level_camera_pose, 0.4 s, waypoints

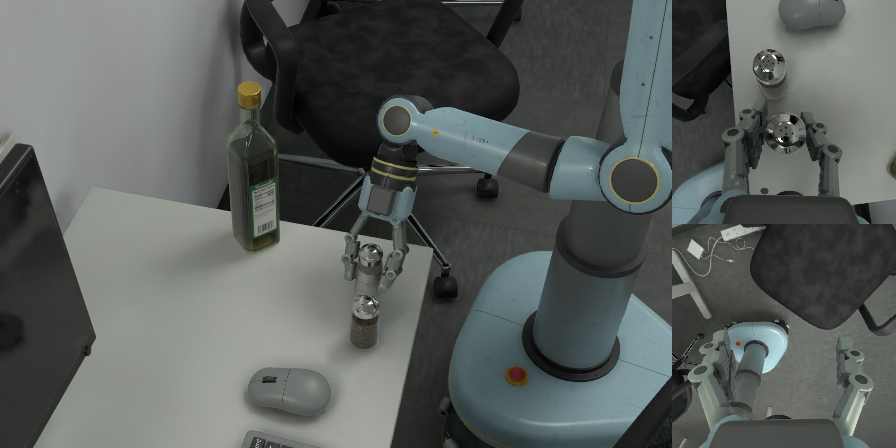R 144 911 1688, 0 100 0, 41 0 91, 104. L 69 1058 932, -21 82 -53, -93 0 36, 39. Camera 1870, 2 71 70, 100 -2 0
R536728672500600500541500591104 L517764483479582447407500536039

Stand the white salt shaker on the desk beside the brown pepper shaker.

L519765482481582446405500533036
